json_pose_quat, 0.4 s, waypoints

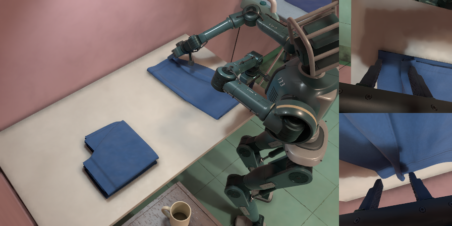R 678 -251 879, 58 -22 -79, 46 88 9, 55. L 249 -169 867, -2 -3 -100, 46 88 -4, 55. Base. Camera 207 1114 2107, 21 -61 -77, -93 -37 3
{"right": {"position": [0.678, -0.251, 0.879], "rotation": [0.325, 0.241, 0.914, -0.037], "gripper": 0.055}, "left": {"position": [0.249, -0.169, 0.867], "rotation": [0.004, -0.239, -0.971, 0.018], "gripper": 0.055}, "base": [0.000, 0.000, 0.000]}

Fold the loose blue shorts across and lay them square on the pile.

{"right": {"position": [0.657, -0.293, 0.884], "rotation": [0.306, 0.210, 0.921, -0.123]}, "left": {"position": [0.226, -0.212, 0.869], "rotation": [0.021, -0.240, -0.966, 0.089]}}
